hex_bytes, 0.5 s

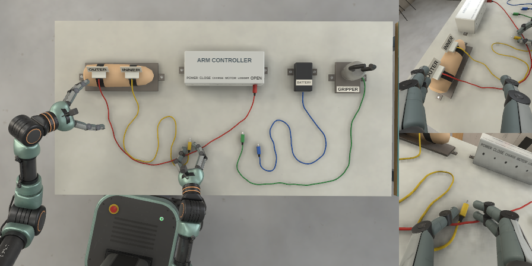R -43 1517 -73, -4 56 82, 93 -28 24, 27, tips 0 -22 145, 12 22 146, -12 22 147. L -350 1368 74, 60 73 34, 32 17 -93, 126, tips 0 75 145, 12 -74 147, -12 -74 147. Base. Camera 1538, -1 100 -1, 100 1 0

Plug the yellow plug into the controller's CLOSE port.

7F17F680B8057F0802D3B8008437FA8007D37FF8007D17FE800800800800800800000800800800800800800800800800800800800
